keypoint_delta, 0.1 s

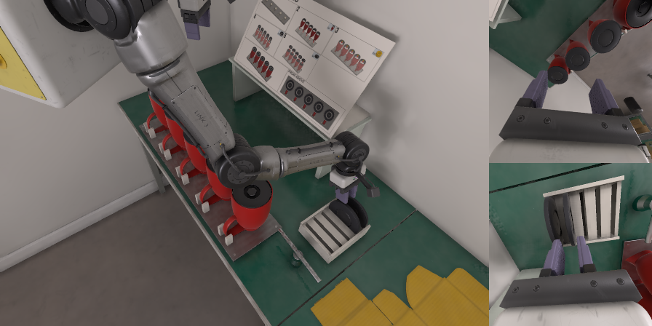R 309 763 498, 15 97 -21, -81 0 -58, 24. L -134 439 869, 0 100 0, -28 0 -96, 71. Base. Camera 1691, 0 78 63, 100 0 0

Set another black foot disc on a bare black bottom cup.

R501504499500500500500500500 L500500500 B500500500
